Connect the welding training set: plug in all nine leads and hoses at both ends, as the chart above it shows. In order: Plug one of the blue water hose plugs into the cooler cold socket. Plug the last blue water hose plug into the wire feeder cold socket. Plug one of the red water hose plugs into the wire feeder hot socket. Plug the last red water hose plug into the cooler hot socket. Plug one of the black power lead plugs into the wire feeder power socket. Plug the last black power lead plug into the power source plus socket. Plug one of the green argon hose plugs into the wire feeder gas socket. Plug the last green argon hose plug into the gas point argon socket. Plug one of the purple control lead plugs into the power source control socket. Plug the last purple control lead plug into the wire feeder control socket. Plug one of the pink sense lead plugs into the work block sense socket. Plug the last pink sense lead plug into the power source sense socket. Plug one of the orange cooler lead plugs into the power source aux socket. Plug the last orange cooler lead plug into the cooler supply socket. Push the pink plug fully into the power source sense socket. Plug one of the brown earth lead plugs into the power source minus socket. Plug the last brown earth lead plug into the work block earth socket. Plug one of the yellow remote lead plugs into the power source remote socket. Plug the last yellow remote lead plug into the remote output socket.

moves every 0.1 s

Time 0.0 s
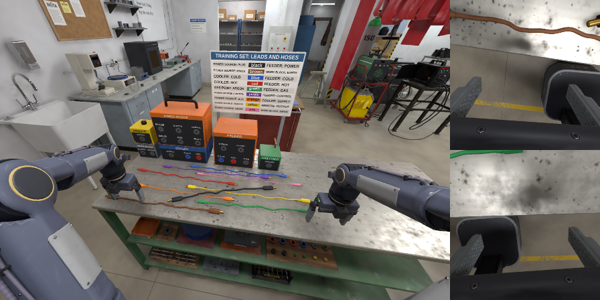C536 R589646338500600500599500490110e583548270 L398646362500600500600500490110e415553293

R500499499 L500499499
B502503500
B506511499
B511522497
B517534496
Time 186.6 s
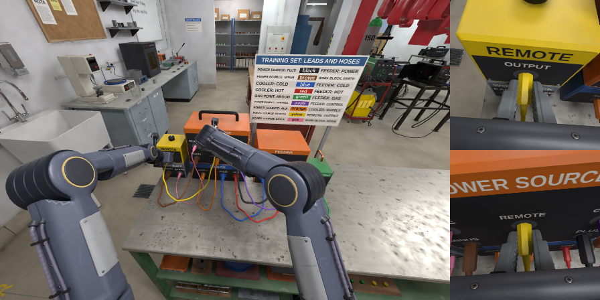C536 R488619412507572569600499491017e533566310 L427638417507571570600499491017e421559307

hold
R501499497499500500514 L501498497499500500514
hold
hold
R501500496
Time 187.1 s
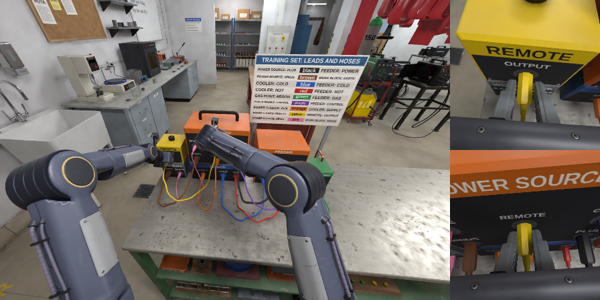C536 R488619412507572569600499491021e533566310 L427638417507571570600499491030e422559306

hold
R501499499
hold
hold
hold
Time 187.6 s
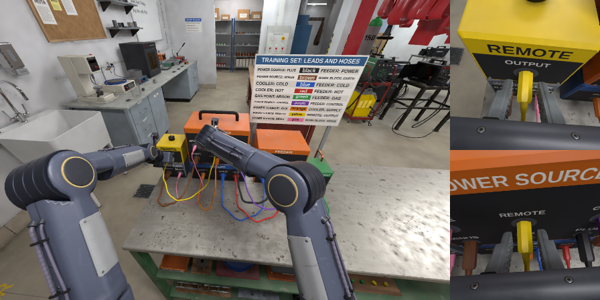C536 R488619412507572569600499491031e532566310 L427638417507571570600499491031e421559307

R501494495 L501494495
R501490491 L500489491
R501484483 L498484484
R502482476 L495482477
R504480467e514479481 L492480467
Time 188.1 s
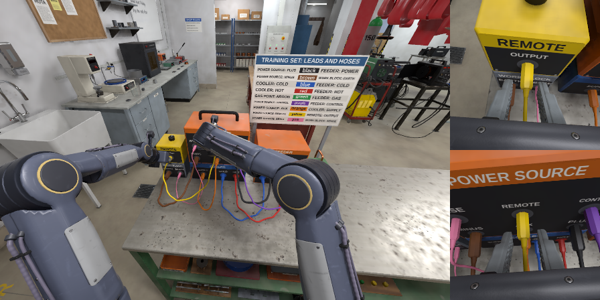C536 R488613405507572569600499491031e535561305 L425633411507571570600499491031e421555300

R505481460e517477476 L489480461
R507483454e518476471 L487483456
R508487451 L485486454
R512493451 L482488454
R514499452500500500500 L479489456
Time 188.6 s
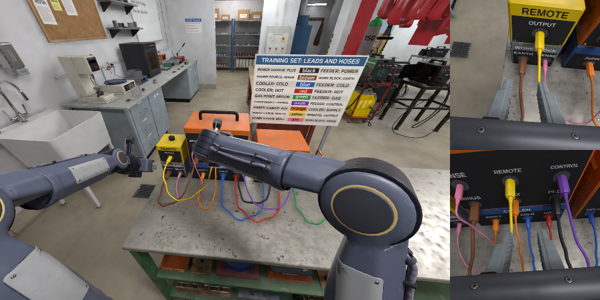C536 R491606382507572569600499491031e545548290 L417624389507571570600499491031e418547278

R517507456 L477491460
R520513458500501500500 L475492462500501501500
R522518459500501500500 L473493465
R522520461501500500500 L472493466501500500500
R521520465 L474493470
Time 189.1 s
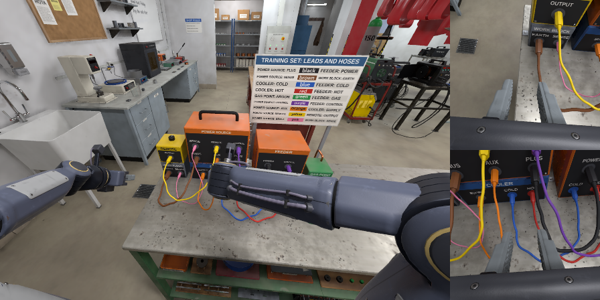C536 R502614359507571571600499491031e555542275 L402620368507570571600500491031e422543262

R517516472500500501500 L480494476
R513512480 L485496482
R509507486500501500500 L491497488
R505503493 L496498494
R502501497
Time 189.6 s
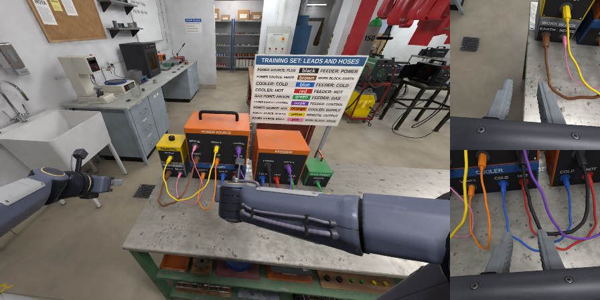C536 R507619351507570571600500490031e559541269 L396619362507570571600500490031e424542258

L500500499
hold
hold
hold
hold
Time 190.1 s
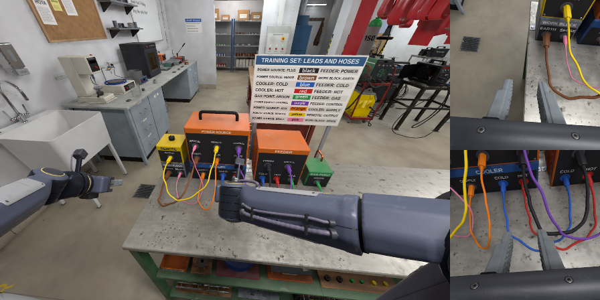C536 R507619351507571571600500490031e559541269 L396619362507570571600500491031e424542258

hold
hold
hold
hold
hold
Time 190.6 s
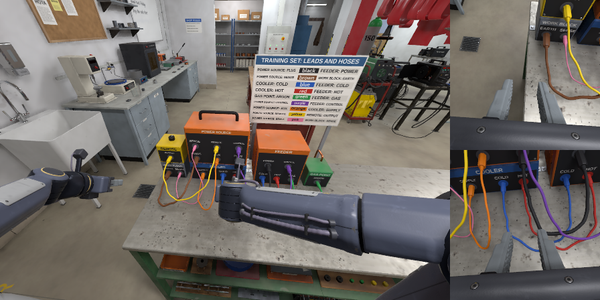C536 R507619351507571571600500490031e559541269 L396619362507570571600500491031e424542258

done
